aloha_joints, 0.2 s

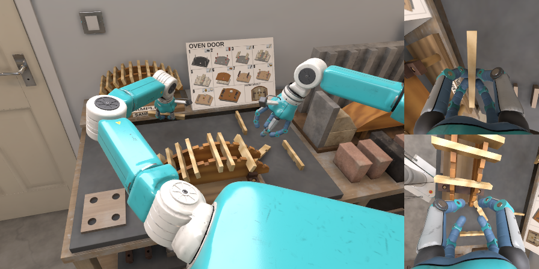R joints 114 16 -82 64 122 -70 75, 454 140 1046, -3 37 -93, 99 -10 -7, 36, tips 0 -25 123, 25 0 123, 0 25 123, -25 0 123. L joints 76 76 -80 73 -97 61 -103, 601 533 912, 38 17 -91, -45 -82 -34, 13, tips 0 14 121, 12 0 121, 0 -12 122, -16 0 122. Torso joints 390. Base. Camera -212 160 1551, 74 20 -64, 28 -96 3
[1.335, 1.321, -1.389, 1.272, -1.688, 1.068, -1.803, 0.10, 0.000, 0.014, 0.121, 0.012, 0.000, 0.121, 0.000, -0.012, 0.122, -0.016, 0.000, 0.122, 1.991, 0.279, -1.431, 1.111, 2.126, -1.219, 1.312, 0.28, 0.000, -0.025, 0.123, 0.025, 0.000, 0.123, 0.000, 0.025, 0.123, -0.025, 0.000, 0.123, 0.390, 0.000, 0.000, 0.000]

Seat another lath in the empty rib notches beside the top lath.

[1.379, 1.393, -1.372, 1.409, -1.639, 1.168, -1.910, 0.00, 0.000, -0.012, 0.101, -0.023, 0.000, 0.089, 0.000, 0.024, 0.087, 0.022, 0.000, 0.088, 1.971, 0.299, -1.420, 1.085, 2.086, -1.263, 1.123, 0.29, 0.000, -0.025, 0.123, 0.025, 0.000, 0.123, 0.000, 0.025, 0.123, -0.025, 0.000, 0.123, 0.390, 0.000, 0.000, 0.000]
